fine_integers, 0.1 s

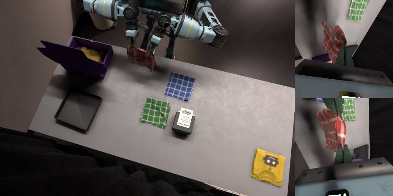R 507 -52 1058, 60 16 -78, 79 3 61, 3. L 510 51 1061, 60 -23 -77, 79 3 61, 3. Base. Camera 1095 240 2142, -28 -12 -95, -27 96 -4
50664,-5243,105841,18073,19651,7841,280,51002,5088,106077,18033,17128,3815,319,0,0,0

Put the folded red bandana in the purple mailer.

50683,-5295,105868,18082,19641,7852,0,50999,5054,106076,18035,17129,3817,554,12,-600,1
